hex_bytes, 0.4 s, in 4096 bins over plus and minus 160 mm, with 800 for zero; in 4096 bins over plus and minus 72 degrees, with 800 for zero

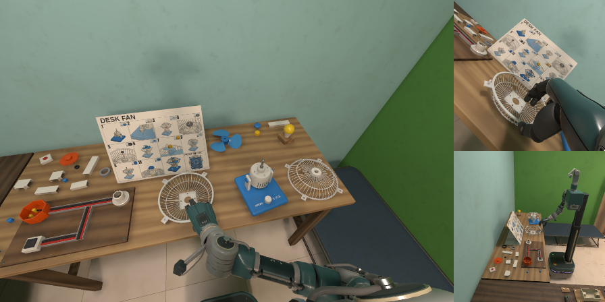R -113 635 248, -21 91 36, -44 -42 79, 40, tips 15 20 124, 24 74 126, 6 75 125, -10 40 66, -21 39 60. Base. Camera 726, 0 75 66, 100 0 0

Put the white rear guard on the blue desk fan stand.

7E47C398E8007EF827950800800800800800800800800800800800800800800800800800800
